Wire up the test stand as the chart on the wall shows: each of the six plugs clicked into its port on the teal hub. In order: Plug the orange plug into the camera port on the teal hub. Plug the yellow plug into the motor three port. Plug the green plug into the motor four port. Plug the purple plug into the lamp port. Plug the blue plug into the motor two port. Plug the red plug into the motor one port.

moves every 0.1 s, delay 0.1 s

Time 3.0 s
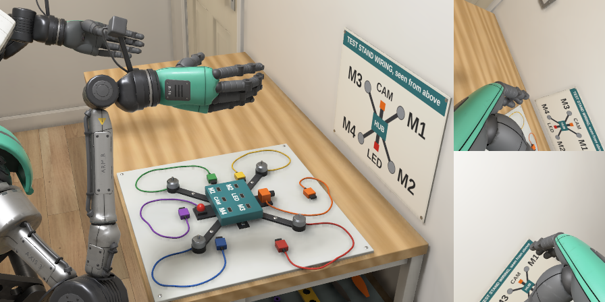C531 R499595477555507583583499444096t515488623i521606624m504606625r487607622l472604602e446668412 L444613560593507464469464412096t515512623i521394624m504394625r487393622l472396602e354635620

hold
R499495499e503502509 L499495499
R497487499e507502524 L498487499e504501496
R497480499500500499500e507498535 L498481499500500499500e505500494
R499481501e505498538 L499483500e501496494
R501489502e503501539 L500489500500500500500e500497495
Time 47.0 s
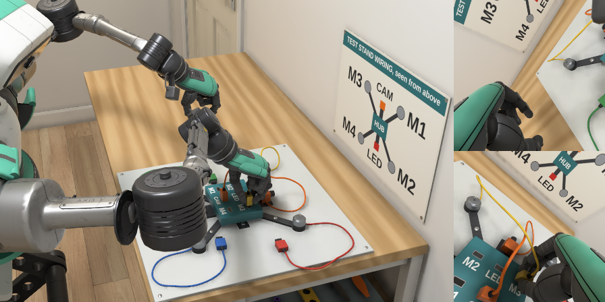C531 R511681503501600500596499529007t515534625i524556626m506557626r490543556l478541551e480621411 L484659558492594533403501475017t515476624i515431625m507456574r490460566l479461560e400613592

R500507500t504530487i496485493m499485492
R500510500t504532486i496484493m499484492
R500511499
R500512499 L501500500
R500513499
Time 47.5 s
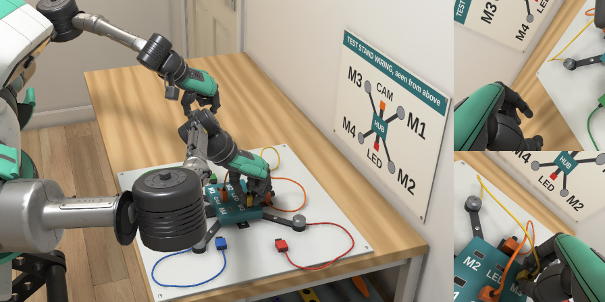C531 R511681503501600500596499529006t514535625i523556626m502556625r490543556l478541551e480621411 L484659558492594533403501475017t515476624i515431625m507456574r490460566l479461560e400613592

R500515499
hold
R501513500
R501509500
R501505500
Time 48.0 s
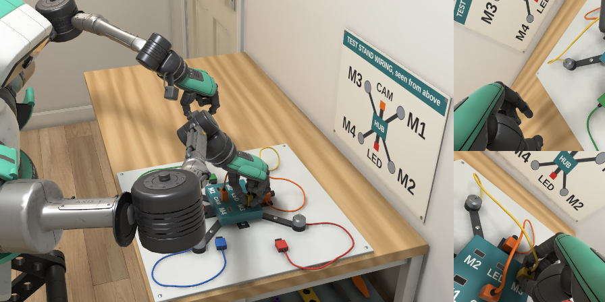C531 R511682503502600501596498528003t515537624i524559626m502552624r490543556l478541551e480622411 L484659557492594533403501475017t515476624i515431625m507456574r490460566l479461560e400613592

R501503500
R501501500500500501500
R501501500
hold
hold
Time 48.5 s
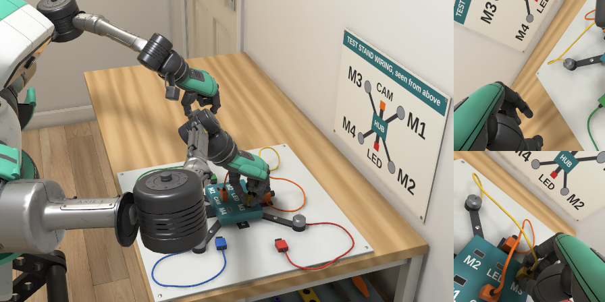C531 R511682503500600500596500528002t516538624i524559627m502551624r490543556l478541551e480621411 L484659558492594533403501475017t515476624i515431625m507456574r490460566l479461560e400613592

R500502499503501499500t504533483i496477490m503489493
R499502498507501498500t504534483
R499503498508501497500i497476490
R499504498508501497500i502475489
R499506499m503491495
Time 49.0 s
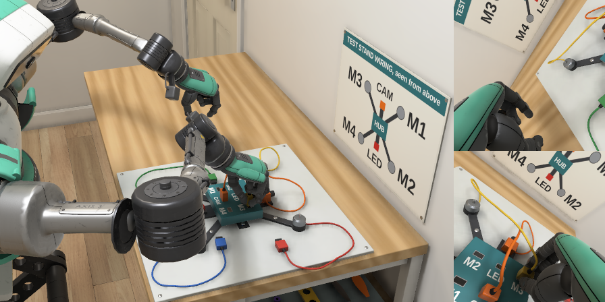C531 R511682502504600509596494526000t517540623i525561627m503545621r490543556l478541551e479623406 L484659558492594533403501475017t515476624i515431625m507456574r490460566l479461560e400613592

R499508502502499500500t500531483i492476489e500501499
R500510502
R501512502t501529485i494473488m500497498
R501514501t502530484i496474489
R501515501
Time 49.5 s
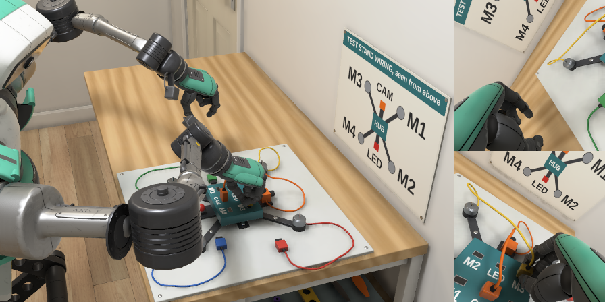C531 R510682502506599513596491526000t518542623i524562627m505541618r490543556l478541551e479623405 L484659557492594533403501475017t515476624i515431625m507456574r490460566l479461560e400613592

R501515501
R501514502
R501510502
R501505502
R502503502
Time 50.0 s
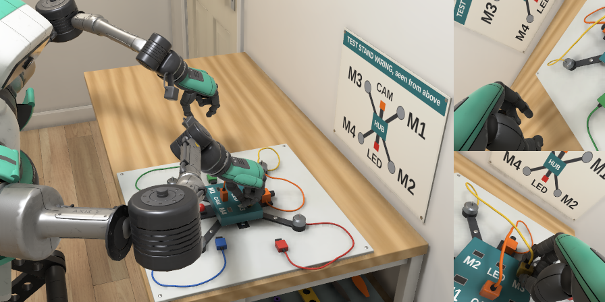C531 R510682502505599513596491525000t518542622i527563627m505540617r490543556l478541551e479624405 L484659557492594533403501475017t515476624i515431625m507456574r490460566l479461560e400613592

R501501502
R501501502i492474490m500499500
hold
hold
hold
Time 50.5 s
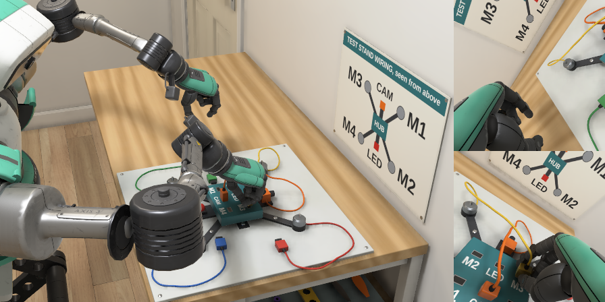C531 R510682501505599512596492525000t519541623i531561627m505539618r490543556l478541551e479623405 L484659557492594533403501475017t515476624i515431625m507456574r490460566l479461560e400613592

R501501502t500524489i490480493
Rt500508497i496494499
R501501501t500499500i501500500m500501500
R501501499i502501500
R501501499t500499499i502501499m500503500
R501500499t500498500i501502499m500503501
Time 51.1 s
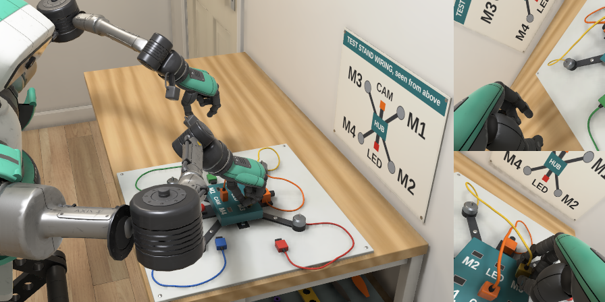C531 R511682501505599512596492526000t519538623i531564628m505540617r490543556l478541551e479623404 L484659558492594533403501475017t515476624i515431625m507456574r490460566l479461560e400613592

Rt499495500i499505499m500510503r500499501l500499501
Rt497486501i497508498m500520505r500499502l501498503
Rt497488501i495504499m501520506r500498506l500498505
Rt497493501i496500499m501515504r500499504
Ri496498500m501508503r500499507
